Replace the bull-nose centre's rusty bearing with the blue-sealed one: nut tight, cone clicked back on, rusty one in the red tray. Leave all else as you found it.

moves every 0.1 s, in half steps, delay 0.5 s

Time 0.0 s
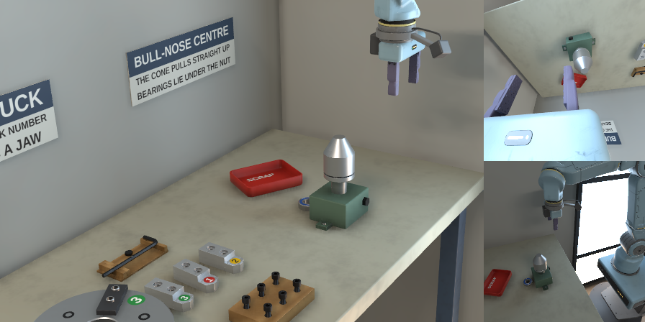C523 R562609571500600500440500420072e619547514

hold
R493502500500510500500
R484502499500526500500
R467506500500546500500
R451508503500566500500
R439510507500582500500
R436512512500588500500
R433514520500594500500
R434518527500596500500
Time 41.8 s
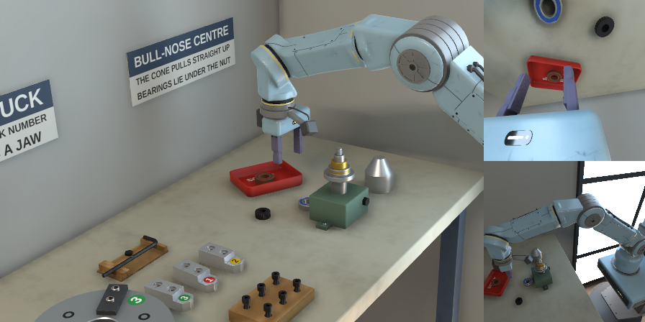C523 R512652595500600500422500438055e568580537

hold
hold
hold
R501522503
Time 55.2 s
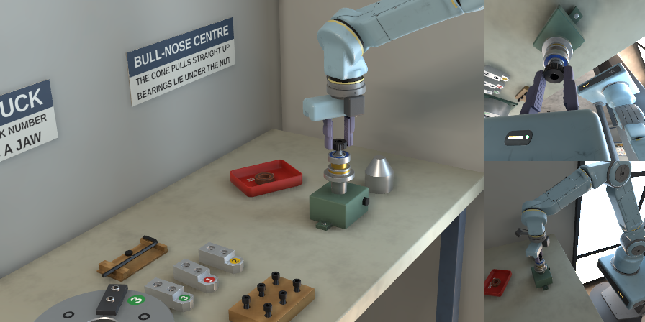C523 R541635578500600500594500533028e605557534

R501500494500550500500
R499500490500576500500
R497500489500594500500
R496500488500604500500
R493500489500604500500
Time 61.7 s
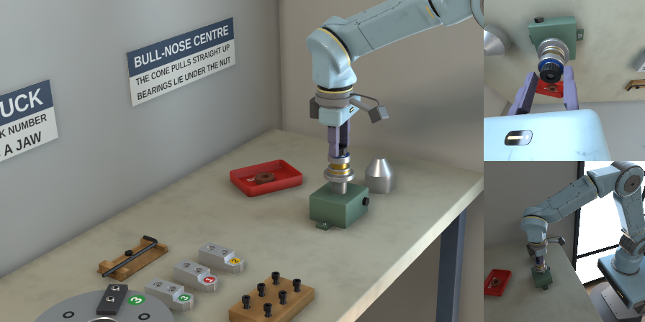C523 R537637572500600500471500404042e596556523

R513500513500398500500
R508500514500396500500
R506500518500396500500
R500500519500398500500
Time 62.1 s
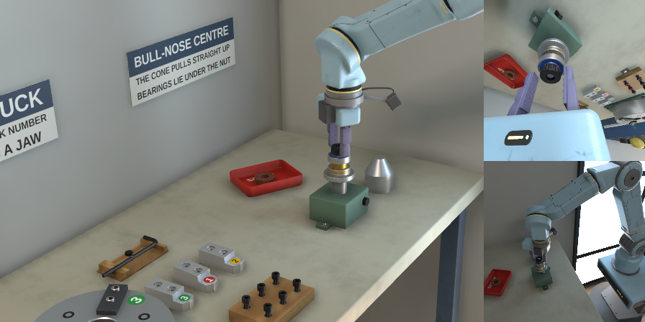C523 R540637573500600500547500412042e600555526

R496500514500410500500
R495500511500430500500
R496500507500456500500
R498500503498482499500
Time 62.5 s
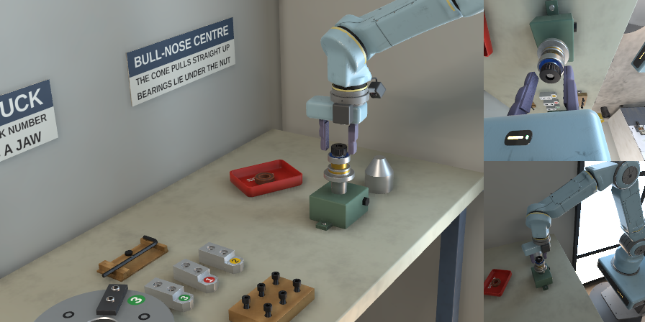C523 R543637575500600500595500470042e603555529

R498500499498496499460
R497500498500500500460
R495502497500512500460
R499502494500536500500
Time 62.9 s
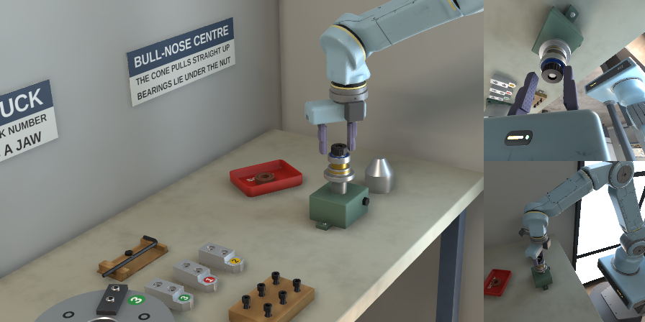C523 R542637578500600501597500525042e604556532

R500502493500564500500
R499502490500586500500
R499502487502600501500
R496502488502604501500
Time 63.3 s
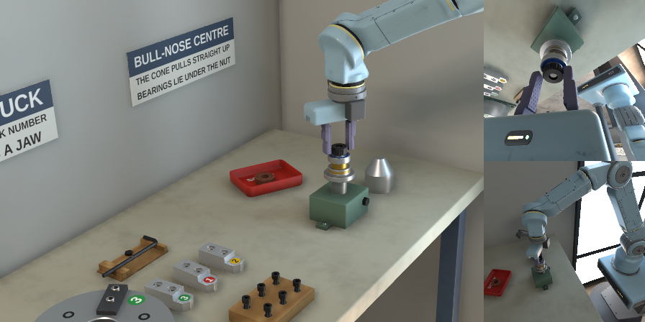C523 R542637578500600500594500533029e603557533

R493502489500604500500
R492502490500602500500
R489502491500604500500
R487502494500606500500
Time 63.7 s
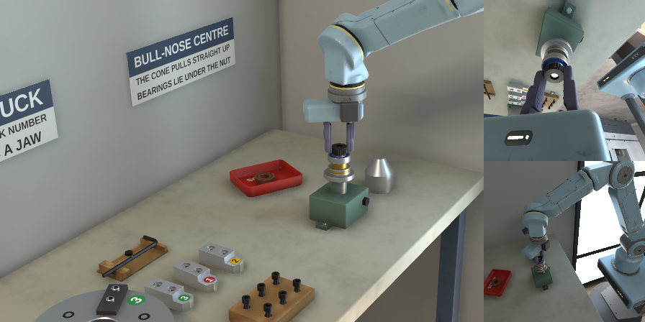C523 R542637576500600500598500482028e602556529

R488502497500606500500
R487502499500608500500
R487502501500608500500e473506483
R488502504500610500500
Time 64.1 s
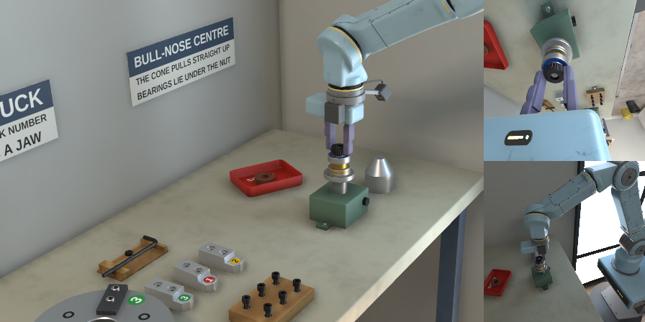C523 R541637574500600500565500424028e600556527

R489502507500612500500
R489502510500612500500
R493502512501614498500
R494502513500614500500
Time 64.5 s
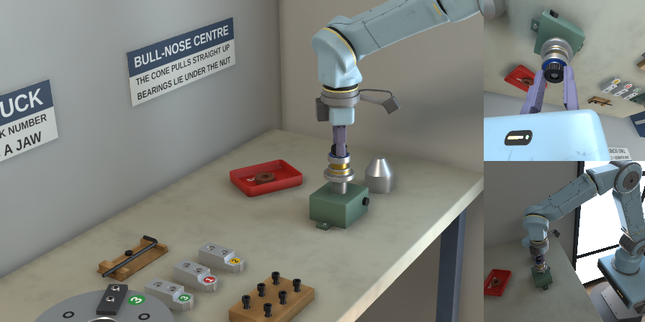C523 R538637574500600500481500402028e594557523

R498502515500616500500
R500502514500618500500
R505502515500618500500
R508502514500620500500e468514480
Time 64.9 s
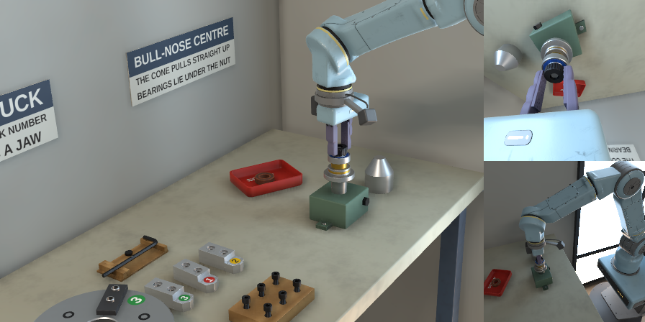C523 R535637575500600500415500448028e589559520

R510502511500620500500
R511502509500618500500
R515502507498620499500
R515502502498620499500
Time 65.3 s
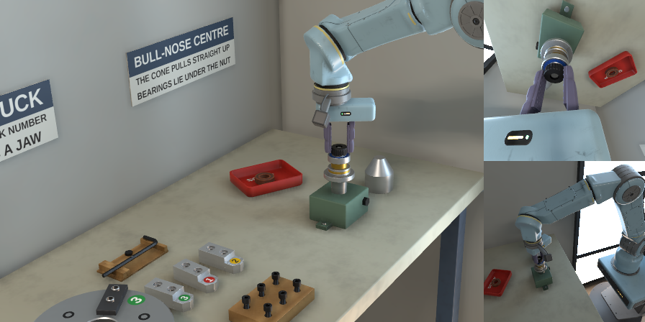C523 R535637578500600500402500520028e585560518

R514502500501618498500
R514502497501616498500
R513502494500618500500
R513502491500618500500
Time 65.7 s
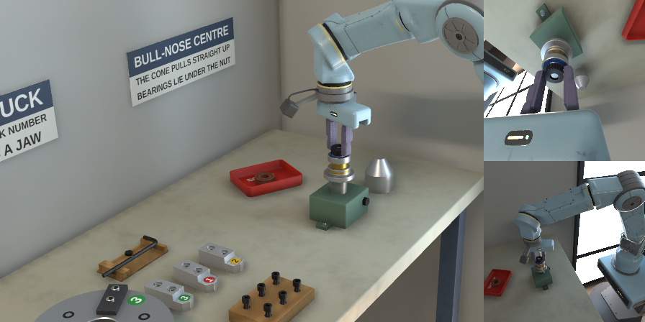C523 R537637580499600500465500594028e578564513

R509502489500618500500
R507502488500610500500
R504502490500586500500e459540472
R501502494501558498500e462540478
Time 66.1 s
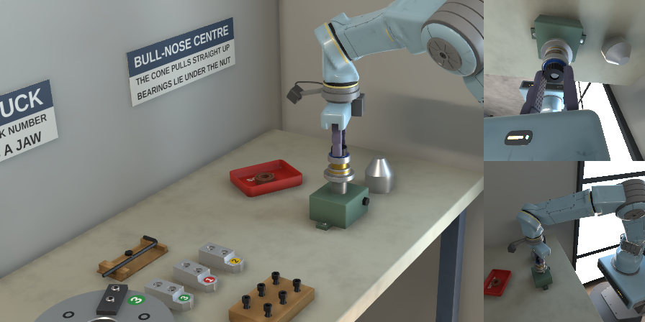C523 R540637580500600500550500587028e571568506

R500502496501528498500
hold
R500502500498500499500
hold
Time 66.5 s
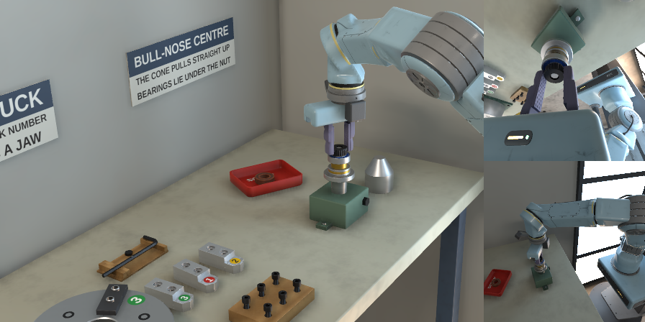C523 R542637578499600500598500521028e562576499

hold
R502500501500500500514
R503498502500496500500
R507498504500478500500
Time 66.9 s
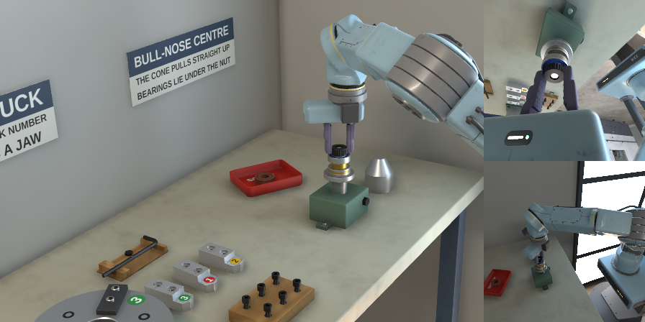C523 R542637577500600501600500502028e559579497

R506500509500454500500
R503500514500424500500
R495500516500402500500
R490498515500390500500
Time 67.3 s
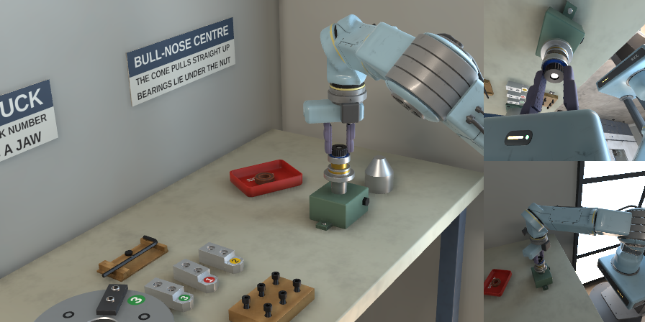C523 R542637577500600500600500502030e559578498

R485500512500386500500
R482500510500384500500
R481500507500388500500
R480498502500386500500
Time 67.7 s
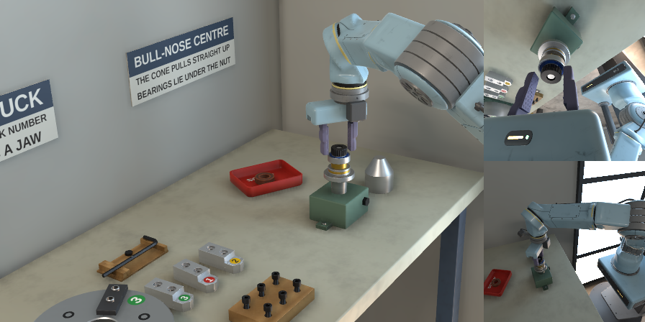C523 R543637580500600500590500544042e566572503

R482500498500386500500
R483500494498386499500
R482500491498386499500
R485500486499386502500
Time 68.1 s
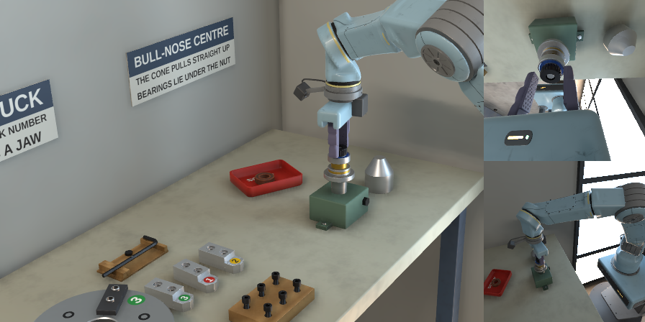C523 R540637582500600500536500593042e572567509

R489500484499388502500
R493500481500386500500
R496500481500386500500
R501500479500386500500
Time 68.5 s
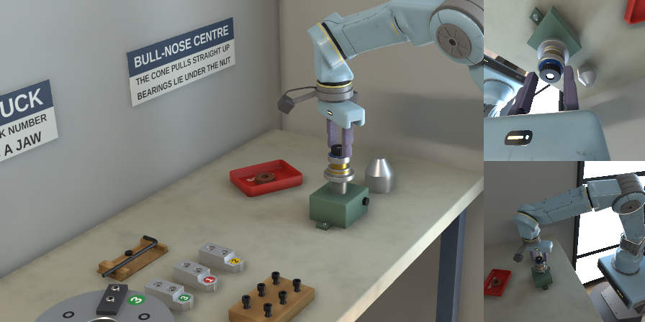C523 R536637582500600500453500588042e578564515

R506500480500386500500
R509500482500386500500
R513500487500386500500e524488503
R515500488500388500500
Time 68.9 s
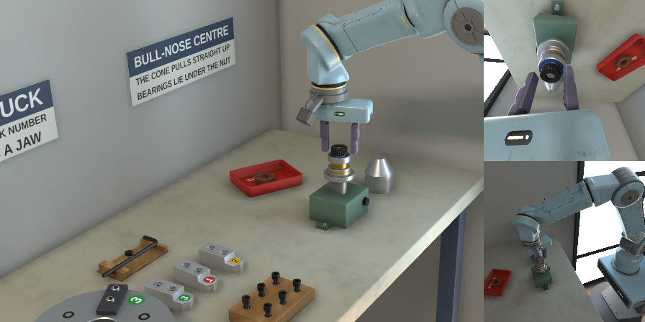C523 R533637578500600500401500511042e585561519

R515500491500390500500
R519500496500394500500
R520500498500394500500
R518500502500396500500
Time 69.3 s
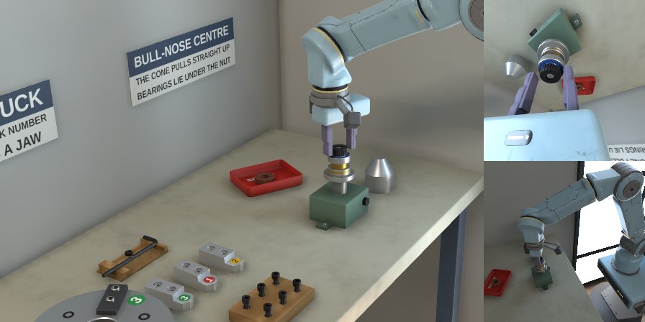C523 R535637574500600500426500432042e591558521

R516500505500396500500
R515500510500396500500
R514500511500398500500
R510500514500402500500
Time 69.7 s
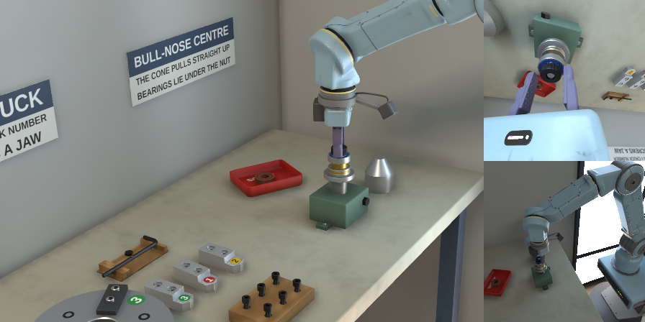C523 R538637572500600500499500400042e597556523

R505500515500400500500
R501500517498404499500
R499500513498422499500
R497502508500446500500
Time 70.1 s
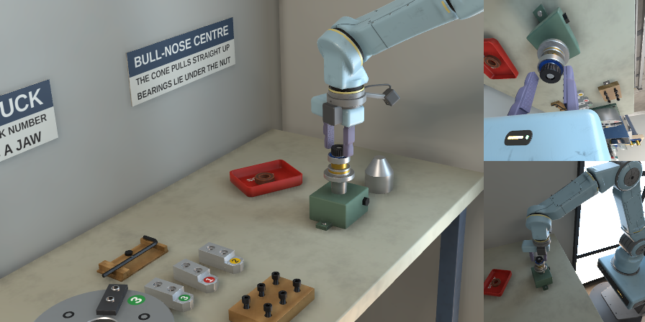C523 R541637573500600500563500422042e600555525

R498500503500474500500
R499500502500492500460
R497500501499500502460
R497500498499506502460
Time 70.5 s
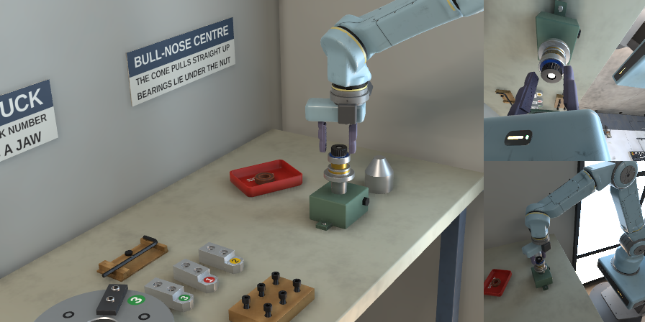C523 R543637577500600500600500492042e603556531

R497500498500526500500
R499500494501550498500
R498500492500574500500
R497500489500594500500
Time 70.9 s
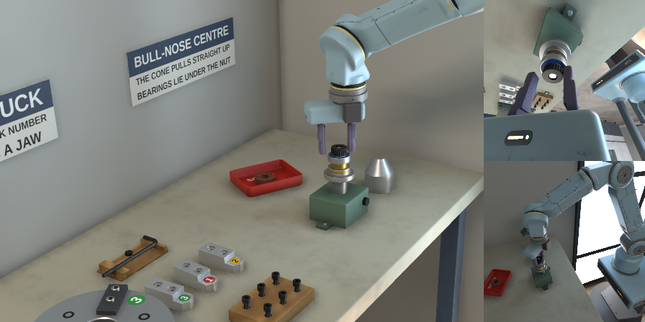C523 R542637577500600500600500510040e603556531

R495500490501604498500
R492500490500606500500
R491500492500606500500
R490500494501604498500e478502479
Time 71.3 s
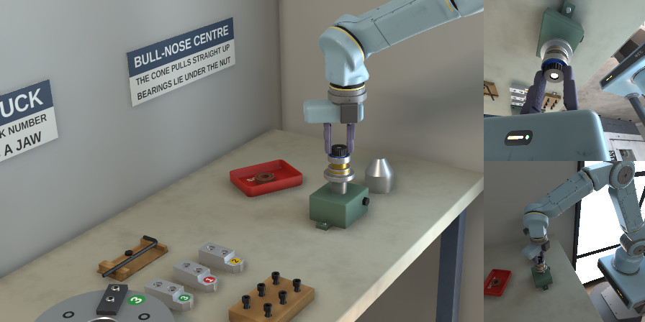C523 R542637577500600500600500491028e602556531

R488500497500604500500
R487500499500604500500
R487500501501608498500
R488500504500608500500
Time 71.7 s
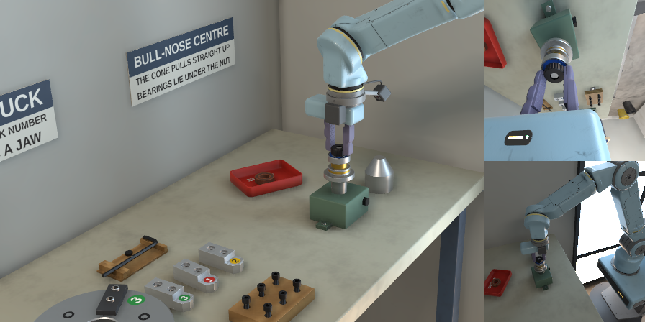C523 R540637574500600500560500420027e599556526

R489500507500610500500
R490500508500612500500
R491500511500612500500
R494500513500614500500
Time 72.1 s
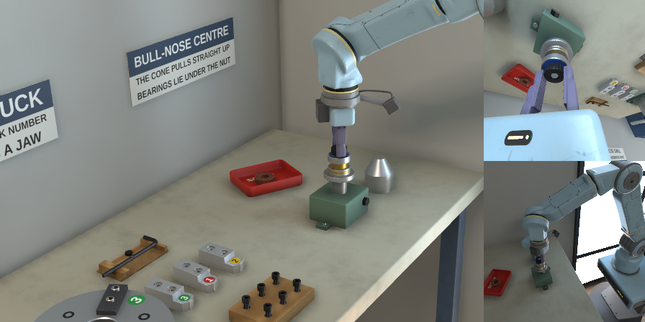C523 R538638574500600500486500401027e594557523

R496500514500614500500
R500500514500614500500e468514483
R503500514500616500500
R506500513500616500500
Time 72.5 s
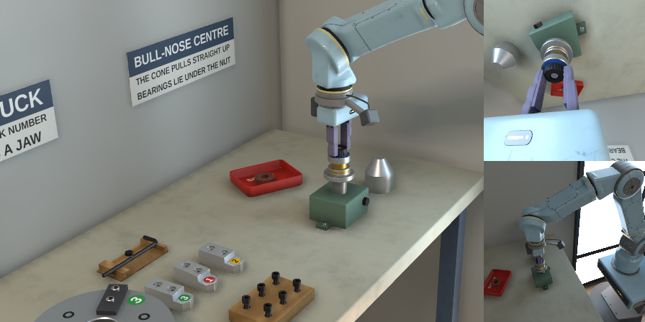C523 R535638575500600500417500444027e589559520

R507500511500616500500
R511500509498614499500
R512500507500616500500
R514500504500616500500
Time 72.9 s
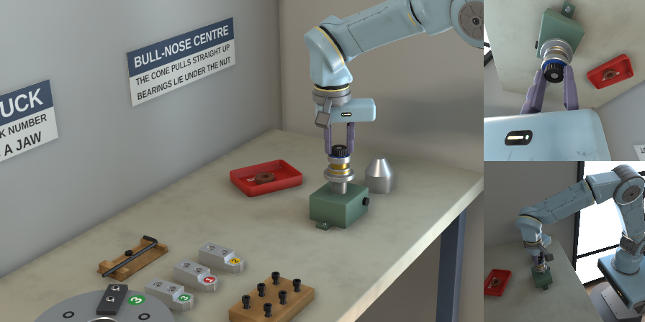C523 R535638578500600500403500526027e583561517

R513500501498618499500
R513502499498618499500
R512502496500612500500e460526466
R510500495500598500500
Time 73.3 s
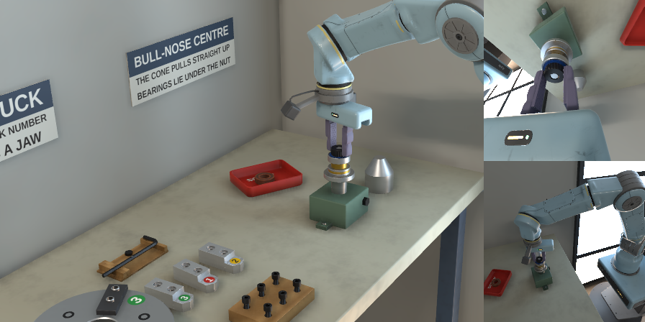C523 R536638580500600500448500585027e579563514

R506500494500588500500
R506502494500576500500
R504502493500566500500
R503502492498566499500
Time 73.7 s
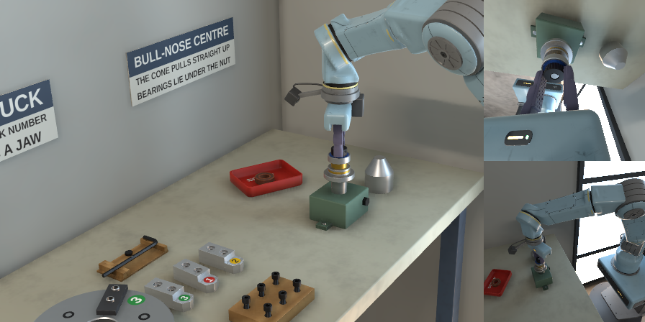C523 R540638580500600500541500591027e571568506

R503502492499564497500
R500502493501558498500
R500502493500546500500
R499502497500528500500
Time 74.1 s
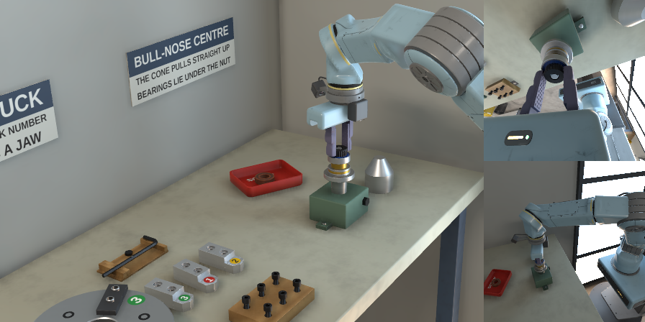C523 R541638579499600500586500551029e565573501

R498502499
hold
hold
R498502499500502500513
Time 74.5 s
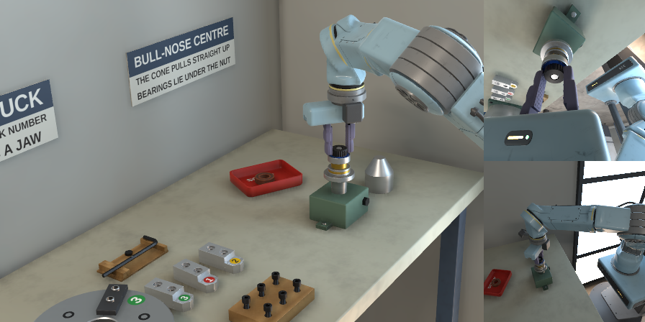C523 R542638578500600501599500511028e560578498

hold
hold
hold
hold
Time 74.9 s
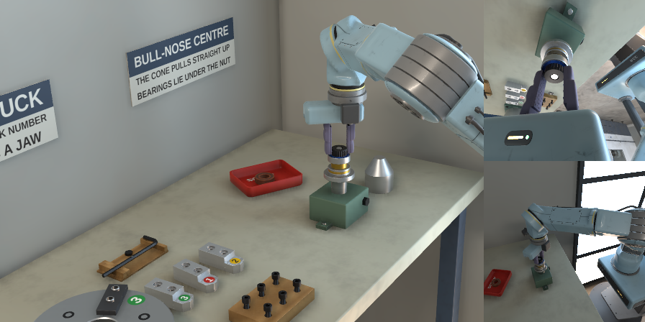C523 R542638577500600501600500504028e559579497

hold
R503482499498494499530
R508464505498484499500
R520450522499458502500
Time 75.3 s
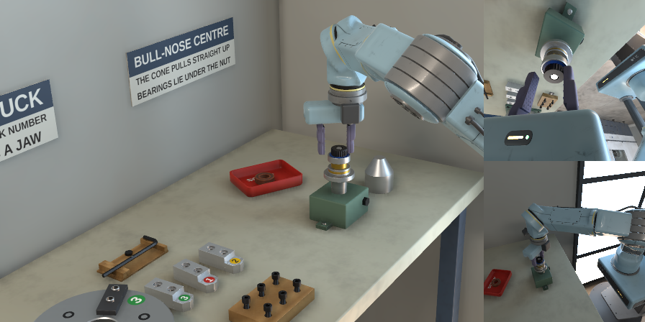C523 R542638577500600501600500502041e559579497

R527454540499432502500
R540474565500412500500
R550500586500400500500
R550520590499398502500
R543528586499398502500
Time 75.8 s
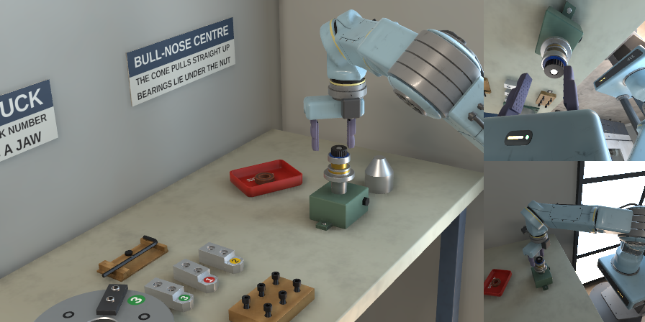C523 R543633578500600500599500511067e564574500

R533538579502400501500
R525548572502398501500
R516554557500404500500
R504556538500416500500
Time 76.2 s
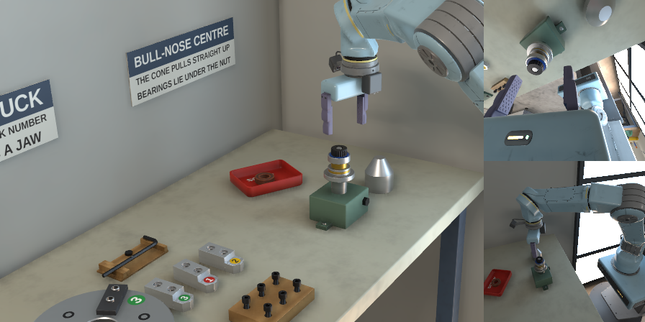C523 R551629591500600500578500563071e572568512

R497552520500434500500
R494538506500454500500
R494522501500472500500
R497510498500488500500
